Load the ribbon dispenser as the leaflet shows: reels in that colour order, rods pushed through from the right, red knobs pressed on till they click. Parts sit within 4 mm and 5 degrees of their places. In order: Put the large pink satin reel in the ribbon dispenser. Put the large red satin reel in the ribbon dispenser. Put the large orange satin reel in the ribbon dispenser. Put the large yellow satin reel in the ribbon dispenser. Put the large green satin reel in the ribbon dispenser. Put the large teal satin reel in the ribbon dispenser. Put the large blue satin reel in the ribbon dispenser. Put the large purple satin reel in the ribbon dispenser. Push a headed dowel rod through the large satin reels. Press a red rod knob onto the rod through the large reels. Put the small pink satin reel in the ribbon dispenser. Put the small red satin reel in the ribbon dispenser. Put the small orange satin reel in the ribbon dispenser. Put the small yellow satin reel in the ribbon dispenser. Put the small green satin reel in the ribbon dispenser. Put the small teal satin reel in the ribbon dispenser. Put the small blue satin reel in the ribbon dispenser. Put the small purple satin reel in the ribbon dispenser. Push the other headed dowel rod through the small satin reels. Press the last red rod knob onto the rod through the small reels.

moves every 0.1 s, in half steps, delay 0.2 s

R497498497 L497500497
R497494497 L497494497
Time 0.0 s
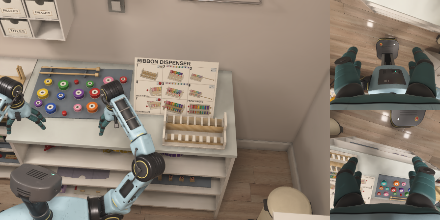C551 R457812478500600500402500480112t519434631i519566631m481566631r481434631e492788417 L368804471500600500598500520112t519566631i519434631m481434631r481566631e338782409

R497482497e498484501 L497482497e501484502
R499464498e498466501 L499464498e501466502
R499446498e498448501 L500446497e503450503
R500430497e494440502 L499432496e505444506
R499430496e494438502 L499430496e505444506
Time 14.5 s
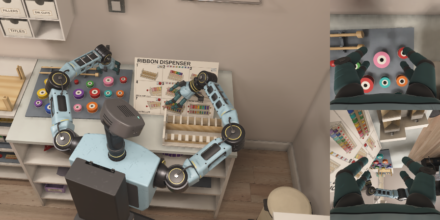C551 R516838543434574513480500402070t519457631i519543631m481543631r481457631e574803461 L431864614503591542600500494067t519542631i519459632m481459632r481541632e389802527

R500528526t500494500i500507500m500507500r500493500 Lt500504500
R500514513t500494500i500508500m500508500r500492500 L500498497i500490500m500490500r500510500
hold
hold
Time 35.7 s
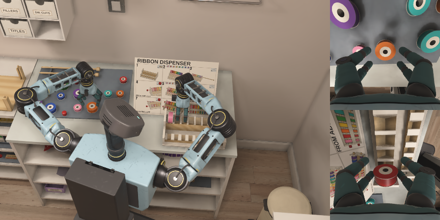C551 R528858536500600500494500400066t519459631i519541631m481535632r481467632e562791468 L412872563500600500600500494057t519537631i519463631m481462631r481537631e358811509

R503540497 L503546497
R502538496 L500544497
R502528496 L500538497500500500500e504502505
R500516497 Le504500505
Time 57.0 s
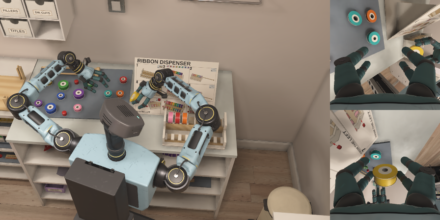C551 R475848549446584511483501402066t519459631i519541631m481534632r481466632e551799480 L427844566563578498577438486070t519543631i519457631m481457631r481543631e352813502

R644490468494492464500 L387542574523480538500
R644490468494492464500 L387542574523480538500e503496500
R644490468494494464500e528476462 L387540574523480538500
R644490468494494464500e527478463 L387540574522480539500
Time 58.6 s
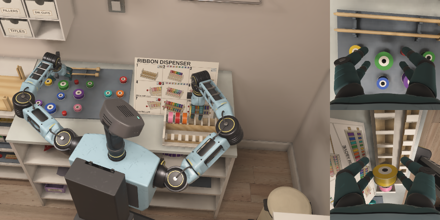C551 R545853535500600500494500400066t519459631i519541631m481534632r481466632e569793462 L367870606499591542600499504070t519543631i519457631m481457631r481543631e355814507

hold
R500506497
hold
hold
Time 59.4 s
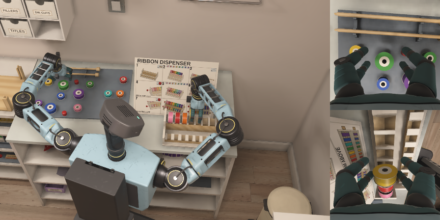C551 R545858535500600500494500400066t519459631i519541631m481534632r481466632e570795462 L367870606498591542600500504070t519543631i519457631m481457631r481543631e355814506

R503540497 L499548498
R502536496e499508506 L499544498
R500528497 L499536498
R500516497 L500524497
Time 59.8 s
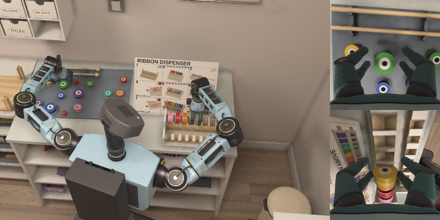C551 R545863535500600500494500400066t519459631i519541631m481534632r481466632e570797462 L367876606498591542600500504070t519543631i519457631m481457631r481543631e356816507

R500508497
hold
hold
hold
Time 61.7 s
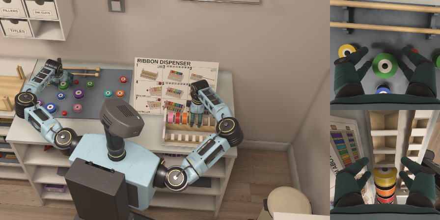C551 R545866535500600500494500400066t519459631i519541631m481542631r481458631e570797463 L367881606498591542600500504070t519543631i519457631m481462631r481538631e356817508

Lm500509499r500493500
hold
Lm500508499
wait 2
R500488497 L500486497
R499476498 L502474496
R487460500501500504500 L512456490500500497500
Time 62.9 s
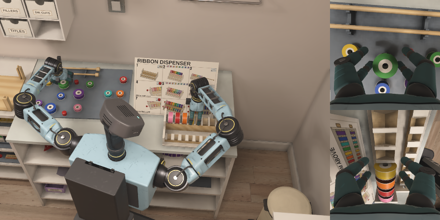C551 R544862535498600501494500400066t519459631i519541631m481542631r481458631e570796463 L368875605499591542600499504070t519543631i519457631m481466631r481535631e355816506

R377478526504506533500 L609452434496510467500
R369482527505506537500 L616456431497510464500
R367484526505506537500e469512535 L618458427495510463500
R367484526506508539500e468512537 L620458425495510463500
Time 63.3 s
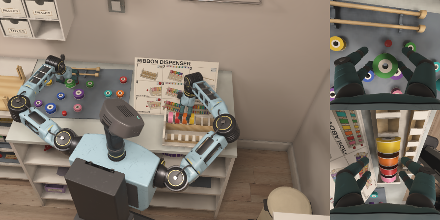C551 R528856538485599502491501400066t519459631i519541631m481542631r481458631e566795466 L381867598513590542599486500070t519543631i519457631m481466631r481535631e351816501

R364484526506508539500 L621458427495510463500
R364486526506508539500 L621458427495512463500
R364486526506506539500 L621458427495512463500
R364486526506506539500 L621458427497512461500
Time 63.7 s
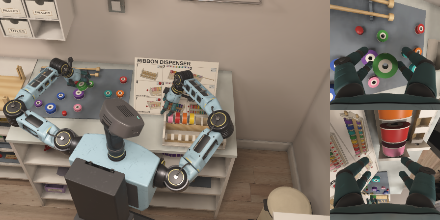C551 R507854543467594505487501401066t519459631i519541631m481542631r481458631e561797472 L400861587531586539594467496070t519543631i519457631m481466631r481535631e348817497

R367486526506508539500 L621458427497512461500
R371486525506508536500 L621460427497510461500
R380488523505506535500 L623460426495510463500
R401490518506506529500 L623460426495512463500
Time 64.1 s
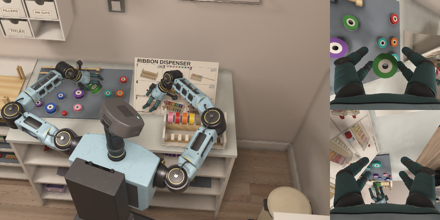C551 R485851548449586509484500401066t519459631i519541631m481542631r481458631e555801478 L419854576550579536586450491070t519543631i519457631m481466631r481535632e347818494

R428492513505504522500 L621462430497512464500
R457494507 L616466436496510467500
Re489506506 L609474444497508474500e517482527
L597482454498506481500
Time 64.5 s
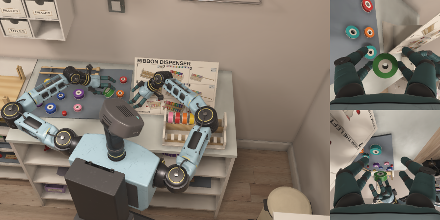C551 R468850551437577512481500402066t519459631i519541631m481542631r481458631e549805483 L437848566566569532575434488070t519543631i519457631m481466631r481535632e347818495

L584488467
L565494478
L547498485
L528498490
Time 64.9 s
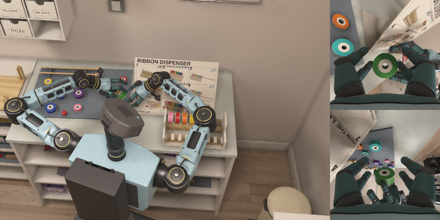C551 R466849552435575513480500402066t519459631i519541631m481542631r481458631e548805483 L452845559573562529567427486070t519543631i519457631m481466631r481535632e350815499

hold
hold
hold
hold
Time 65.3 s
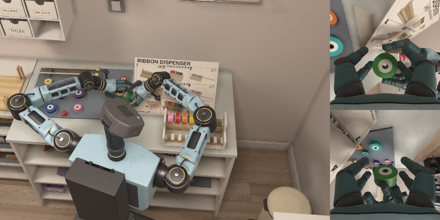C551 R465849552435575513480500402066t519459631i519541631m481542631r481458631e548805483 L459845557574561528566426486070t519543631i519457631m481466631r481535632e352813503

Rm500492500r500508500
Rm500488500r500512500
hold
Rm500491500
Rm500487499r500508499
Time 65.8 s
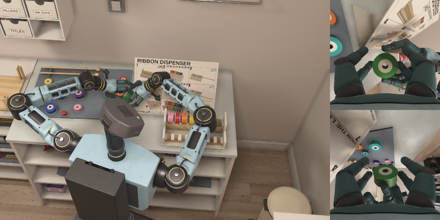C551 R465849552435575513480500402066t519459631i519541631m481537631r481463631e548805483 L459845557575560528565426486070t519543631i519457631m481466631r481535632e352813503

Rm500486498r500512498
Rr500516497
hold
Rr500516497
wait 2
Lm500504500r500497500
Lm500501500r500501500
Lt500501500i500499500m500498500r500502500
Lt500499500i500502500r500501500
hold
Lt500499500
Li500501500
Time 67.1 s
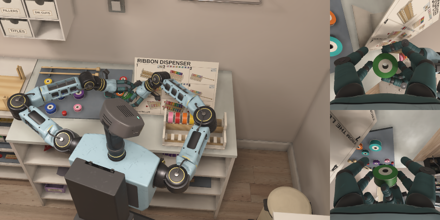C551 R465849552435575513480500402066t519459631i519541631m481535632r481467631e548805483 L459845557575560528565426486068t519543631i519458631m481464631r481537632e352813503

hold
L497494497
L489486499
R507498496 L477476503498500501500
R516498495500500497500 L461468509498500504500m500495500r500505500
R540496488498498491500 L455472511496500511500m500494500
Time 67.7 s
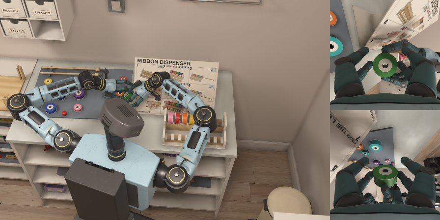C551 R466849552435575513480500402066t519459631i519541631m481535632r481467631e548805483 L458844557575560528565426486068t519542631i519458631m481464631r481537632e352813502

R570494484497498484500 L456486513494502521500m500495500
R602490476497496477500 L466510515490502532500
R628490473496494470500 L477530516486502540500
R642490469495494465500e544464459 L483544517485502545500
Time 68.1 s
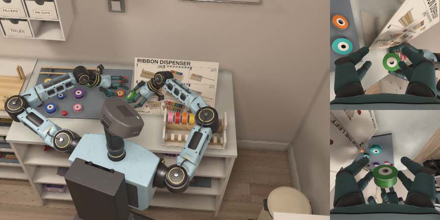C551 R472849550438578512481500402066t519459631i519541631m481535632r481467631e550804482 L451840559571566526570430488068t519542631i519458631m481459631r481541632e351814500

R650488468494494464500e541466459 L485552517484502550500
R651488467494492464500e539466456 L485556517485502551500
R654488467495492463500 L487556516485502551500
R654488467494492461500 L488556517485502551500
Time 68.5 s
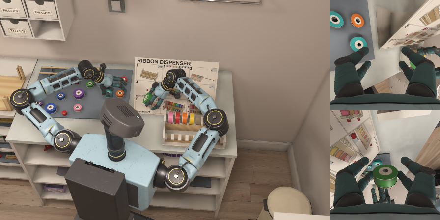C551 R494848546452587509484501401066t519459631i519541631m481535632r481467631e558799476 L448848562554582519584447492068t519542631i519458631m481459631r481542632e355810506

R654488467494494461500 L488556517484502550500e571468553
R654488465494494461500 L488558517484502550500e579470552
R653488466494494461500 L488556517484504550500
R653490466492492462500 L489556514487504547500
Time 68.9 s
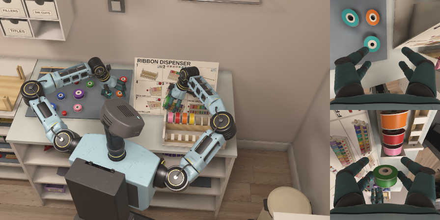C551 R518846542470595506488502401066t519459631i519541631m481535632r481467631e564795469 L445857565530595510595471494068t519542631i519459631m481459631r481542632e365805514

R648492467492492462500 L490556513489502540500
R634500471493494467500 L492552509491502530500
R609510476496496473500 L494542505495500519500
R577526481496498480500 L497528503
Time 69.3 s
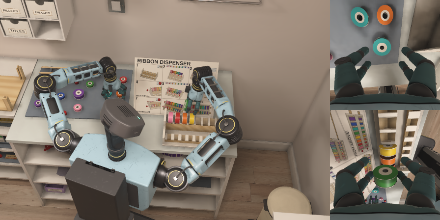C551 R539845537486599502492501400066t519459631i519541631m481535632r481467631e568793462 L443865567509600503599492494068t519542631i519459631m481459631r481542632e376802521

R544540487
R522552492 L499506498
R507556496e504514505
R502552496
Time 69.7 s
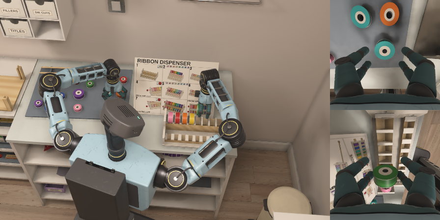C551 R554849534499600500493500400066t519459631i519541631m481535632r481467631e571794459 L443871568500600500600500494068t519542631i519459631m481459631r481542632e381803524

R500540497
R500526497
R500516497
hold
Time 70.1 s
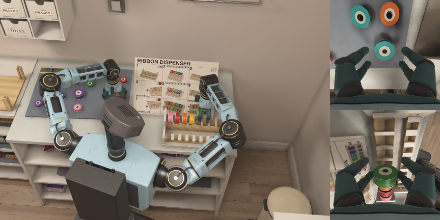C551 R554857534499600500493500400066t519459631i519541631m481535632r481467631e572796459 L443871568500600500600500494068t519542631i519459631m481459631r481542632e381803524

hold
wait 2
R499498498
hold
R497498500 L499500498
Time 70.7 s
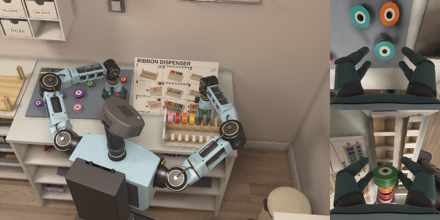C551 R555859534499600500493500400066t519459631i519541631m481535632r481467631e572797459 L443871568500600500600500494068t519542631i519459631m481459631r481542632e381803524

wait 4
R499508498 L499512498t499495501i500504500m500504500r500496500
R499520498 L497528500
R499532498 L497542500t500496500i500504500
R499540498 L497548500t500498500i500504500m500504500r500497500
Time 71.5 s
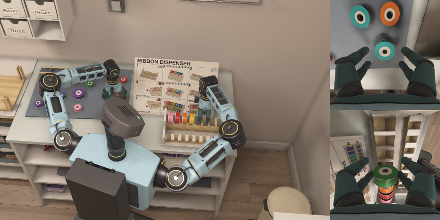C551 R554859534499600500493500400066t519459631i519541631m481535632r481467631e572797460 L442872568500600500600500494066t519541631i519459631m481459631r481541632e381803524

R499536498 L499544498t500493499i500511499m500511499r500490499
R499528496 L500538497t500499500i500501500m500501500r500499500
R500516497 L500524497t500501500i500498500m500498500
hold
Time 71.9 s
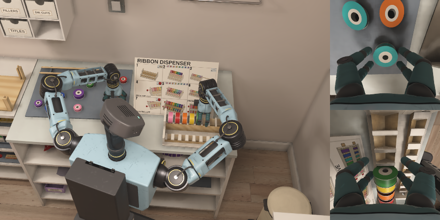C551 R554865534500600500493500400066t519459631i519541631m481535632r481467631e572799461 L442879568500600500600500494051t519534631i519467631m481467631r481534631e381806525

Lr500502500
L499502498
hold
hold
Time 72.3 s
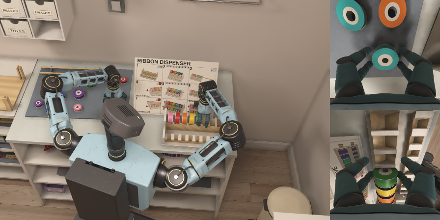C551 R554867534500600500493500400066t519459631i519541631m481535632r481467631e573800461 L442882568500600500600500494057t519537631i519463631m481463631r481537632e382807525

Rm500507500r500492500
Rm500512500r500486500
Rm500516499r500483499
Rm500509499r500489499
Rm500499500r500500499
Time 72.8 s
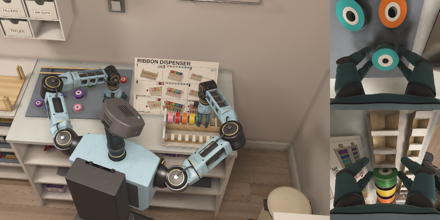C551 R554867534499600500493500400066t519459631i519541631m481539632r481462631e573800461 L442882568500600500600500494057t519537631i519463631m481463631r481537631e382807525

Rm500494500r500505500
Rm500494500r500506500
hold
hold
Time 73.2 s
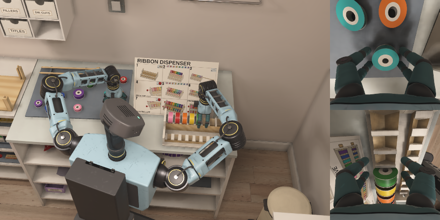C551 R554867534499600500493500400066t519459631i519541631m481545631r481455631e573800461 L442882568500600500600500494057t519537631i519463631m481463631r481537631e382807525

hold
Rm500499500 Lt500488500i500512500m500512500r500488500
hold
Lt500489500i500512500m500512500r500488500
Lt500497499i500505499m500507498r500494498
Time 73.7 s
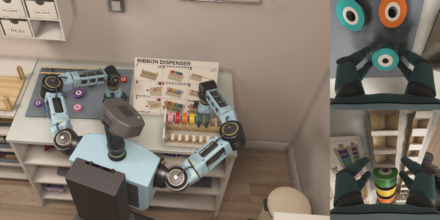C551 R554867534499600500493500400066t519459631i519541631m481542631r481458631e573800461 L442882568500600500600500494054t519535631i519465631m481465631r481535632e382807525

Lt500492497i500514496m500516495r500485495
Lt500486495i500522493m500525492r500477492
R499492498 L500492497m500524493r500477493
R499482498 L500480497m500523493
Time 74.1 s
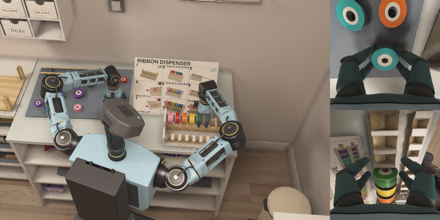C551 R554867534499600500493500400066t519459631i519541631m481542631r481458631e573800461 L442882568500600500600500494040t519528631i519472631m481470631r481530631e382807525

R492466499501500502500 L505462493499502498500t500488497
R479452499501500507500 L514444489498502491500
R460446502503502516500 L532432479498504481500
R436450503504504527500 L553428467496504470500e487484490
